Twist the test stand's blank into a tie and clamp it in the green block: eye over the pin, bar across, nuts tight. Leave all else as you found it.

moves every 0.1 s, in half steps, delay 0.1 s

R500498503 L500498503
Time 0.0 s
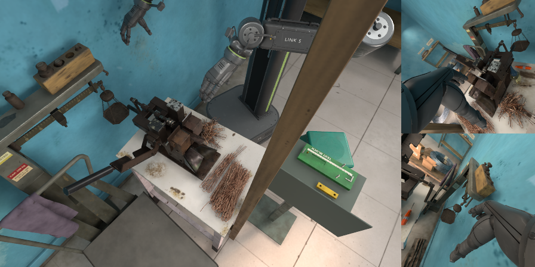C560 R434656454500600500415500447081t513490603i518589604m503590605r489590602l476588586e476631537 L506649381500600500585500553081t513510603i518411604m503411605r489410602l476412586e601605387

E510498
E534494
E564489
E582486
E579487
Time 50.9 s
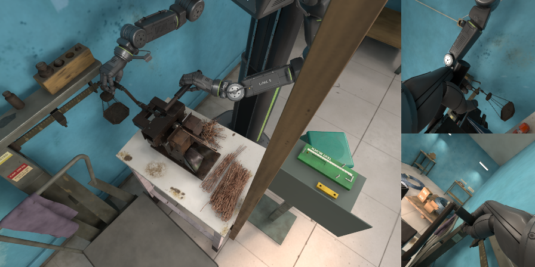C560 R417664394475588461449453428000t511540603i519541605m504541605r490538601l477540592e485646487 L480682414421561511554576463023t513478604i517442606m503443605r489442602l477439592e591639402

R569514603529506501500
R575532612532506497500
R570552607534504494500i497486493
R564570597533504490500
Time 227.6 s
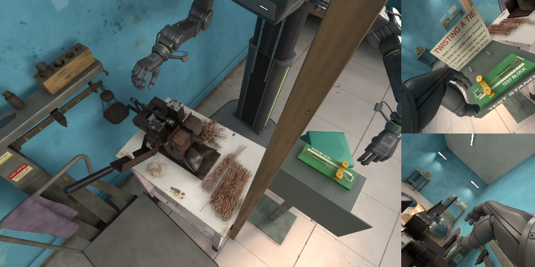C560 R447659393465574443461433437035t512515605i518563606m503563605r490564602l477565592e495667499 L635693341499600500563500578041t512488604i519435605m505434606r492466555l482467550e647632429

hold
hold
hold
hold
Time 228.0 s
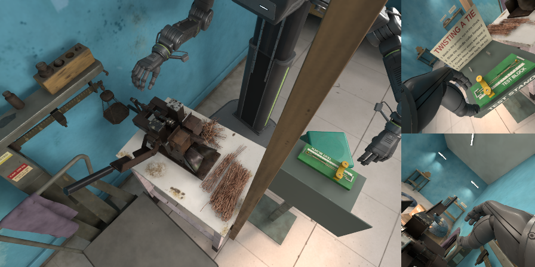C560 R447659393465574443461433437035t512515605i518563606m503563605r490564602l477565592e495667499 L635693341499600500563500578041t512488604i519435605m505434606r492466555l482467550e647632429

hold
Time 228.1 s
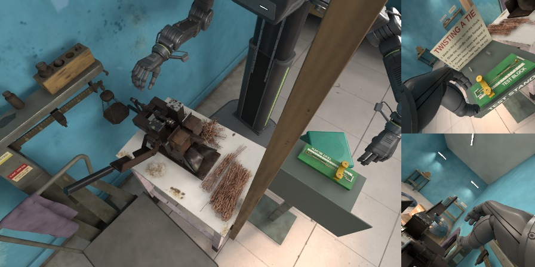C560 R447659393465574443461433437035t512515605i518563606m503563605r490564602l477565592e495667499 L635693341499600500563500578041t512488604i519435605m505434606r492466555l482467550e647632429

hold
hold
hold
hold
hold
hold
hold
hold
hold
hold
hold
hold
hold
hold
hold
hold
hold
hold
hold
hold
hold
hold
L499498502
done
